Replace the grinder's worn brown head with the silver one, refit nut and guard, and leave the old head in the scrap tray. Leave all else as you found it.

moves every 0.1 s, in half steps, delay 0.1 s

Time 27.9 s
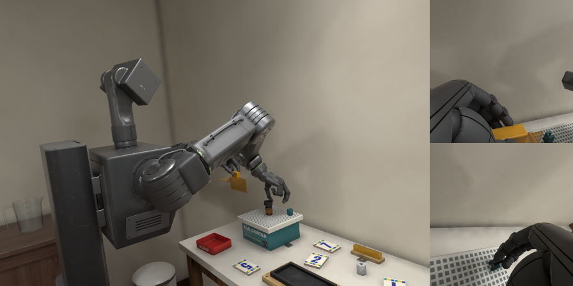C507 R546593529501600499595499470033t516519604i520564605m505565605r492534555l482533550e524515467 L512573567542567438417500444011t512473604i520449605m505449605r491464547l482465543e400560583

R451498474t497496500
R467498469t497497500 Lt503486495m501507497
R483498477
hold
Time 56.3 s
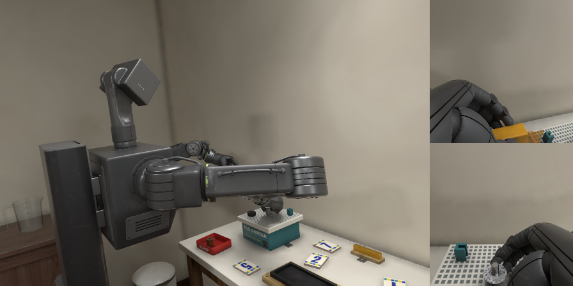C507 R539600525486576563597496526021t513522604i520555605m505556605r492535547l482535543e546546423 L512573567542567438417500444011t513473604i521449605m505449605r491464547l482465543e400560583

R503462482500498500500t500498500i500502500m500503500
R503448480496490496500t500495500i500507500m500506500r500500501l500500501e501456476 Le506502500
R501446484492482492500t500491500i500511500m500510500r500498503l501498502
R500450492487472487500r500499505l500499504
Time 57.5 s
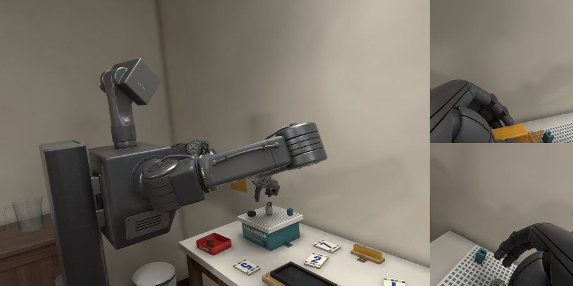C507 R533587525481591538574488566043t513512604i520567605m505567605r492534555l482533549e544525425 L512573567542567438417500444011t513473604i521449605m505449605r491464547l482465543e400560583

R464502512481458481500
R466506512481458481500e480452545
R470508509481458481500e478452547
R472512509481460479500
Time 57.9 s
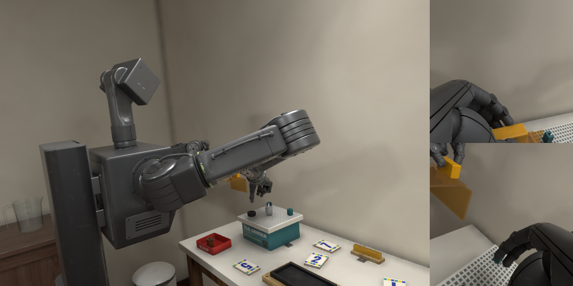C507 R528588526484595525558488581043t513512604i520567605m505567605r492534555l482533550e542520429 L512573567542567438417500444011t513473604i521449605m505449605r491464547l482465543e400560583

R478516507481460479500
R480522505479458479500e480474547
R486526505479458481500e486490541
R488528503481460481500e492504534
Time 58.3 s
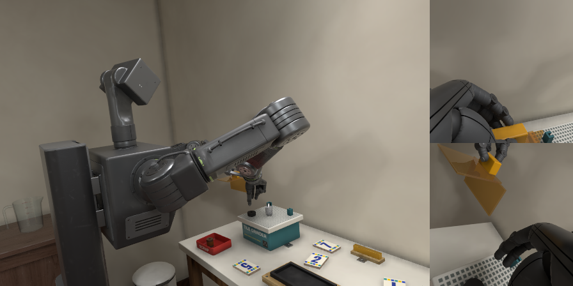C507 R524591528491599512537492593043t513512604i520567605m505567605r492534555l482533550e539514437 L512573567542567438417500444011t513473604i521449605m505449605r491464547l482465543e400560583

R492528502485466483500e497514528
R494522500489476488500e501514518
hold
hold
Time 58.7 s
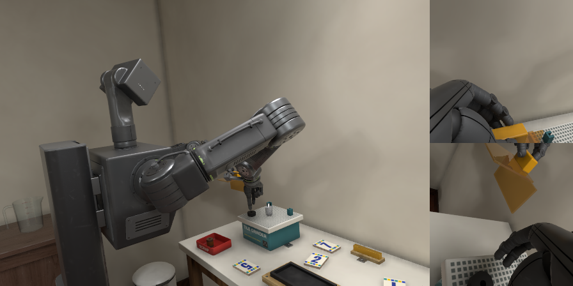C507 R523595528499600501517499598043t513512604i520567605m505567605r492534555l482533550e538515441 L512573567542567438417500444011t513473604i521449605m505449605r491464547l482465543e400560583

hold
hold
hold
R500512496t500503500i500497500m500498500
R498526498500498498500t500504500i500498500m500499500
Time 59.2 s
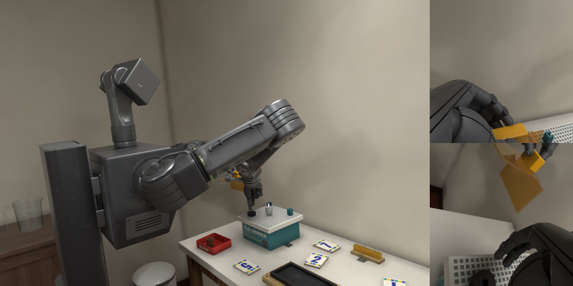C507 R523596528500600500515500599043t513512604i520567605m505567605r492534555l482533550e538516442 L512573567542567438417500444011t513473604i521449605m505449605r491464547l482465543e400560583

R498534498t500509500i499496500m500496500r500500498l500500499
R498536498t500501500i500499500m500499500r500499500l500499500
R498526496t500505500i500496500m500497500r500500499
R498514496t500497500i501500500m500500501r500500501l500500501
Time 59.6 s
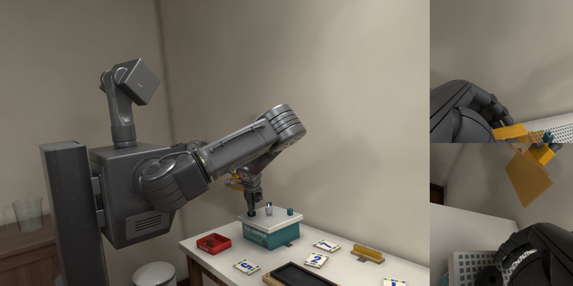C507 R523601528500600500514500599034t513517604i520564605m505564605r492534555l482533549e539520443 L512573567542567438417500444011t513473604i521449605m505449605r491464547l482465543e400560583

Ri500501500
Rm500501500
hold
hold
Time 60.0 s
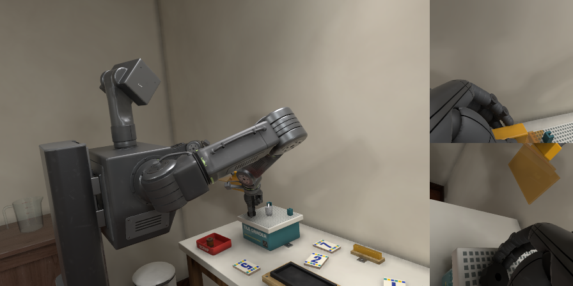C507 R523603528500600500514500599037t513515604i520564605m505564605r492534555l482533550e539521443 L512573567542567438417500444011t513473604i521449605m505449605r491464547l482465543e400560583

Rt500502500i500497500m500497500 Lt503486495i498508497m500508496
Rt500505500i500495500m500495500
Ri500495500m500495500
Rt500504500i500495500m500495500
Rt500503500i500495500m500495500 Li498507498m499506498
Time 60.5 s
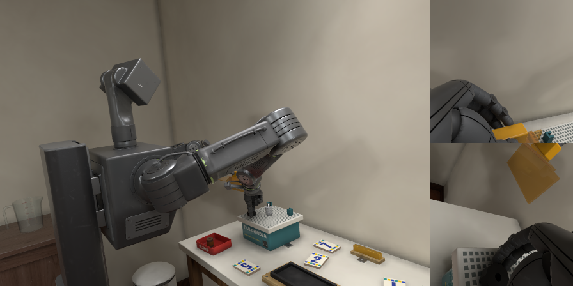C507 R523603528500600500514500599028t513519604i520559605m505559605r492534555l482533550e539521443 L512573567542567438417500444011t514473604i520449605m506450605r491464547l482465543e400560583

Rt500498500i500495500m500499500
Rt500502499i500499499m500499499
Rt501509498i499498499m500497498r500500499l500500498
Rt501515497i499496499m500494498r500500497
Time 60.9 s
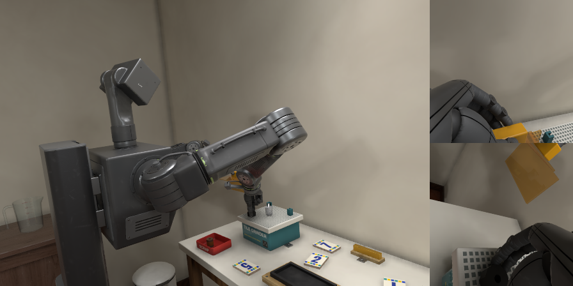C507 R523603528500600500514500599027t513517604i520556605m505558605r492534555l482533550e539521443 L512573567542567438417500444011t514473604i519448605m505450605r491464547l482465543e400560583

Rt501511498i499496499m500495498l501500498
R500496496i500495499r500500498l501500498 Lt501486496m500506497
R500482498m500494498r500500498
R502464498500502500500r500500498l500500498
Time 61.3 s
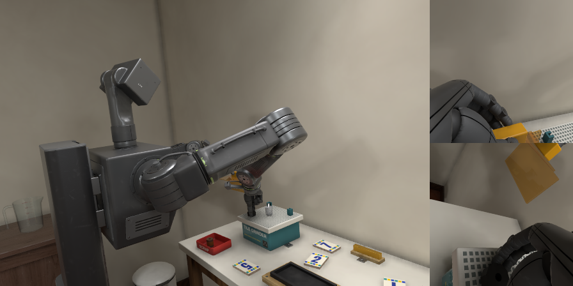C507 R523602528500600500514500599024t513520604i520557605m505557605r492534552l483533547e539520443 L512573567542567438417500444011t514473604i519448605m505450605r491464547l482465543e400560583

R504440498t500510498i499495499r500500498l500500498e486454491
R510424496r500500498e483444483 Lt500486495
R528424493t500511498r500500498l500500498e487448475
R548436490r500500498e495466468
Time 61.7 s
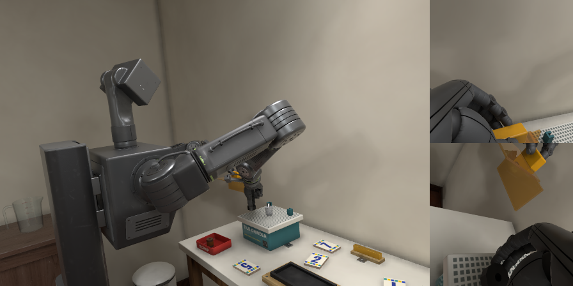C507 R523595528500600500515500599024t513520604i520557605m505557605r492534550l482533545e538515442 L512573567542567438417500444011t514473604i519449605m505450605r491464547l482465543e400560583

R565458487r500501498l500501498e505490468
R573480487500498500500t500512497m500494498e511510469
R565502487i499494498e513520479
R548514490t500513497m500493498r499501499l500501500
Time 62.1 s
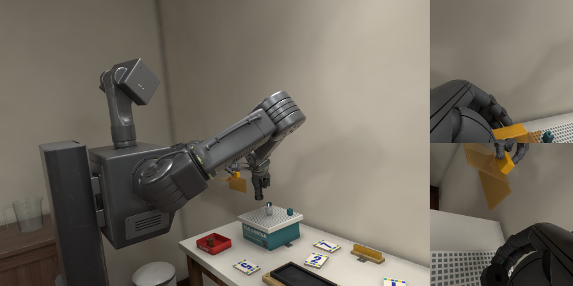C507 R532587527500600500515500599024t513520604i520557605m505557605r492534548l482534543e538511436 L512573567542567438417500444011t513473604i519449605m505449605r491464547l482465543e400560583

R528514493
hold
Rr500501500
hold
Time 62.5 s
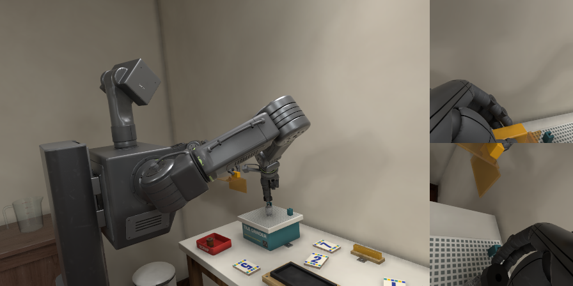C507 R538589526500600500514500599024t513520604i520557605m505557605r491535547l482535543e539514435 L512573567542567438417500444011t513473604i519449605m505449605r491464547l482465543e400560583

hold
R500506498 Lt500486496
R498510498e508520502
R498514498e510526500
R498514498e510526498
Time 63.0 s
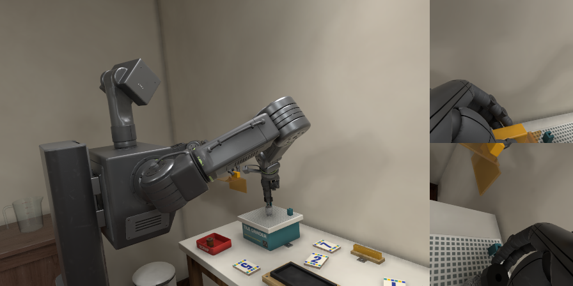C507 R539590526500600500514500599024t513520604i520556605m505557605r492536547l482535543e540516435 L512573567542567438417500444011t512473605i519449605m505449605r491464547l482465543e400560583

R500516498e508524500
R500514498
R500512498
hold
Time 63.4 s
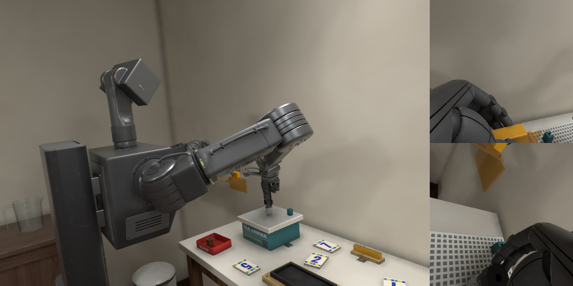C507 R539593526500600500514500599024t513520604i520556605m505557605r492536547l482535543e541518435 L512573567542567438417500444011t512473605i519449605m505449605r491464547l482465543e400560583

hold
hold
R500502496500516500500e502506502
R500502496500534500500e502508504
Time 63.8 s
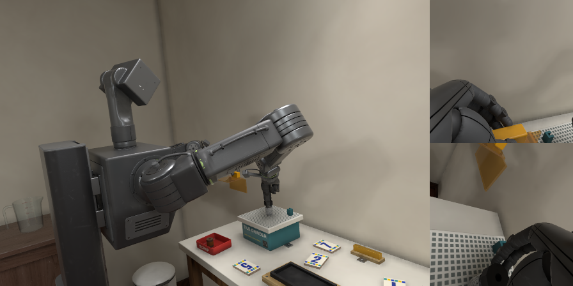C507 R538593526500600500514500599024t513520604i520556605m505557605r492536547l482535543e541519435 L512573567542567438417500444011t512473605i519449605m505449605r491464547l482465543e401560583

R500502496500562500500
R500502496500586500500
R500502496502602500500
R500502498502608498500
